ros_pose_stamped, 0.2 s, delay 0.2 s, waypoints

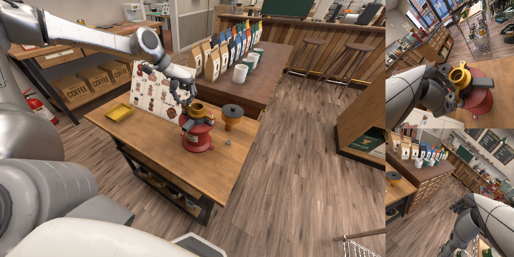R 406 -388 444, 0 0 -100, 100 0 0, 104, tips 9 -10 133, 25 112 135, 7 113 135, -11 113 131. L 550 271 217, 0 1 -100, -52 85 1, 21, tips 16 -32 134, 27 -68 135, 6 -70 136, -10 -47 61. Base. Head 25 45. Camera 127 33 546, 64 29 -71, 42 -91 0
right_pose: {position: {x: 0.4057, y: -0.3882, z: 0.4441}, orientation: {x: -0.707, y: -0.707, z: 0.000, w: 0.001}}
right_gripper: {position: 0.1037}
right_thumb: {thumb_x: 0.0088, thumb_y: -0.0100, thumb_z: 0.1331}
right_index: {index_x: 0.0249, index_y: 0.1122, index_z: 0.1349}
right_middle: {middle_x: 0.0065, middle_y: 0.1127, middle_z: 0.1353}
right_ring: {ring_x: -0.0114, ring_y: 0.1131, ring_z: 0.1314}
left_pose: {position: {x: 0.5495, y: 0.2709, z: 0.2166}, orientation: {x: 0.270, y: -0.963, z: -0.003, w: 0.000}}
left_gripper: {position: 0.0208}
left_thumb: {thumb_x: 0.0155, thumb_y: -0.0318, thumb_z: 0.1337}
left_index: {index_x: 0.0274, index_y: -0.0681, index_z: 0.1352}
left_middle: {middle_x: 0.0061, middle_y: -0.0696, middle_z: 0.1356}
left_ring: {ring_x: -0.0104, ring_y: -0.0467, ring_z: 0.0606}
base: {forward: 0.0000, left: 0.0000, turn_left: 0.000}
head: {pan: 0.433, tilt: 0.791}

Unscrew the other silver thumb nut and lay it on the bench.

right_pose: {position: {x: 0.4059, y: -0.3884, z: 0.4440}, orientation: {x: -0.707, y: -0.707, z: 0.000, w: 0.001}}
left_pose: {position: {x: 0.5510, y: 0.2713, z: 0.2212}, orientation: {x: -0.116, y: -0.993, z: -0.003, w: 0.000}}
left_gripper: {position: 0.0298}
left_thumb: {thumb_x: 0.0145, thumb_y: -0.0284, thumb_z: 0.1337}
left_index: {index_x: 0.0269, index_y: -0.0727, index_z: 0.1348}
left_middle: {middle_x: 0.0060, middle_y: -0.0741, middle_z: 0.1345}
left_ring: {ring_x: -0.0104, ring_y: -0.0454, ring_z: 0.0671}
base: {forward: 0.0000, left: 0.0002, turn_left: 0.000}
